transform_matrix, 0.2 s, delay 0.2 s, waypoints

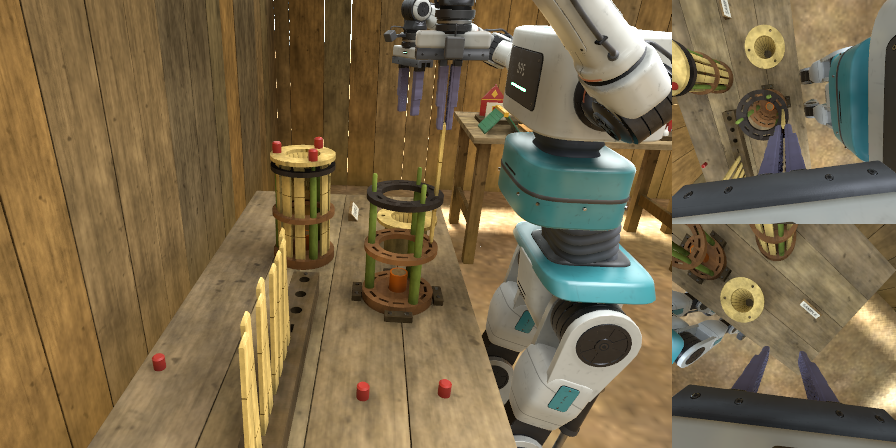R 321 -429 349, 0 0 -100, 51 -86 0, 54. L 280 8 406, -1 -1 -100, -100 1 1, 5. Base. Camera 418 957 608, 7 -91 -41, -100 -8 2
right matrix: 0.859 0.512 0.002 0.321 0.512 -0.859 -0.003 -0.429 0.000 0.004 -1.000 0.349; gripper: 0.054
left matrix: -0.011 -1.000 -0.010 0.280 -1.000 0.011 -0.007 0.008 0.007 0.010 -1.000 0.406; gripper: 0.005
base: 0.000 0.000 0.000

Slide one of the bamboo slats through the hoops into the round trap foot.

right matrix: 0.864 0.503 -0.001 0.320 0.503 -0.864 -0.002 -0.429 -0.002 0.001 -1.000 0.348
left matrix: -0.012 -1.000 -0.005 0.280 -1.000 0.012 -0.003 0.008 0.003 0.005 -1.000 0.338; gripper: 0.000
